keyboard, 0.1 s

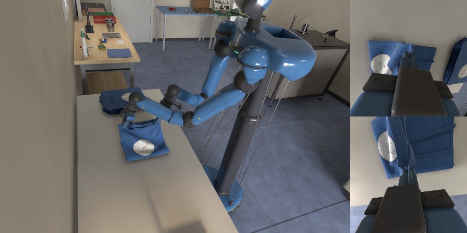R -18 881 1126, -34 93 -12, -33 0 94, 7. L -221 882 1051, -32 94 10, -29 -20 93, 5. Base. Camera 1061, 6 60 80, 99 -10 0

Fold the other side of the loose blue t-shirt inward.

R> x1 L> x5 B 9 -22 0.1
